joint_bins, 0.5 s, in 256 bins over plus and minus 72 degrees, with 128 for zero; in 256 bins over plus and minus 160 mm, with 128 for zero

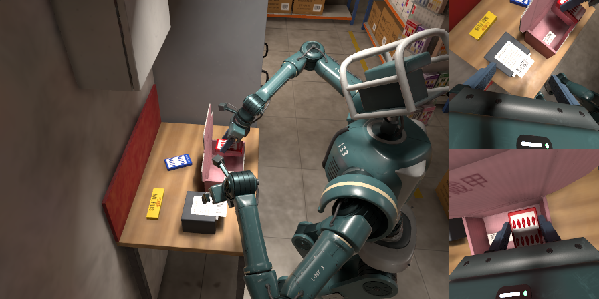R joints 109 27 -113 103 -102 58 63, 531 -60 113, 45 14 -88, 31 -95 0, 57. L joints 45 67 -24 130 -92 84 9, 407 225 188, 40 -41 -82, -71 -71 1, 110. Torso joints 339. Base. Camera 138 839 988, 29 -67 -68, -91 -41 1

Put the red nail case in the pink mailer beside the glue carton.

127 124 129 126 127 128 130 124 128 128 128 128 128 128 128 255 128 128 128 128
